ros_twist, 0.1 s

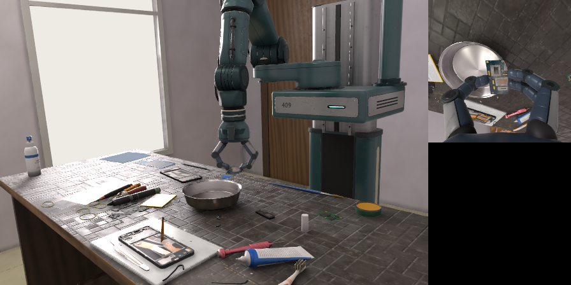R 380 -38 82, 0 0 -100, -56 83 0, 26, tips 0 -22 109, 10 18 109, -10 18 109. Camera 992 561 325, -66 -73 -19, -73 68 -5

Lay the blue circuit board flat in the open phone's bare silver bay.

twist: {linear: {x: 0.093, y: 0.009, z: 0.009}, angular: {x: 0.01, y: 0.06, z: -1.31}}
gripper: {position: 0.012}
thumb: {thumb_x: 0.000, thumb_y: 0.000, thumb_z: 0.000}
index: {index_x: 0.000, index_y: 0.000, index_z: 0.000}
middle: {middle_x: 0.000, middle_y: 0.000, middle_z: 0.000}
